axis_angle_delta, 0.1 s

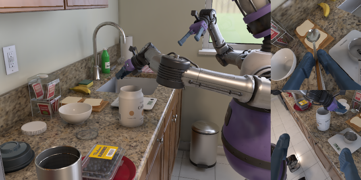R 367 -248 1257, 39 74 -54, 73 -61 -30, 100. L 665 -55 1107, 75 -28 -60, -44 -88 -15, 7. Camera 269 1133 1438, 25 -92 -31, -97 -26 -1

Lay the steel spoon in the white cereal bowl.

right position: 0.0 0.0 0.0
left position: 2.5 3.0 -0.2; rotation: -0.75 0.33 0.58 7.8; gripper: 0.0
